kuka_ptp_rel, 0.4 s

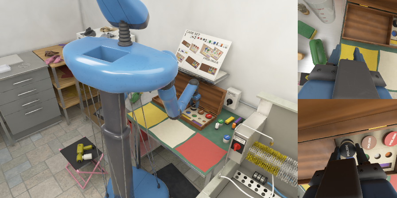R joints 1 19 93 -3 -101 14, 581 -233 922, 19 -6 -98, -27 -96 0, 49. L joints -13 -7 140 1 -99 -2, 442 129 1027, 54 -16 -83, -28 -96 0, 44. Torso joints 722. Base. Camera -844 -687 1949, 70 44 -56, 53 -85 0

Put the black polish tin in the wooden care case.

R: PTP_REL {A1 -0.25, A2 0.00, A3 -2.27, A4 -0.06, A5 2.22, A6 0.34}
R: GRIP(43.5)
L: PTP_REL {A1 0.15, A2 0.04, A3 -0.11, A4 0.11, A5 0.04, A6 -0.09}
